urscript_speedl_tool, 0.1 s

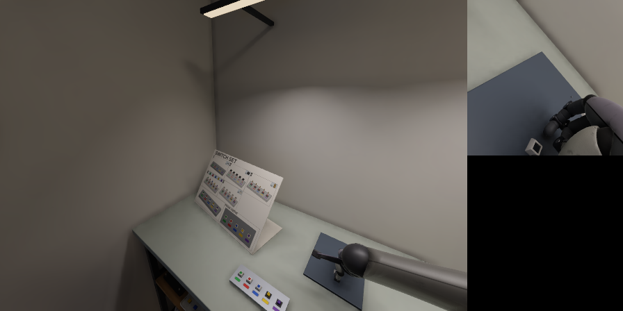R 334 550 374, -5 100 4, 60 0 80, 15, tips 14 20 91, 14 59 91, 5 37 63, -8 34 56. Base. Camera 562, 0 36 93, 100 0 0

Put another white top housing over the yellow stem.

speedl(in_tool([0.001, 0.002, 0.012, 0.00, 0.00, 0.00]), a=5)
rq_move(220)
set_thumb([0.000, 0.000, 0.000])
set_index([0.001, -0.012, 0.000])
set_middle([0.000, 0.000, 0.000])
set_ring([0.000, 0.000, 0.000])
set_base([0.000, 0.000, 0.00])
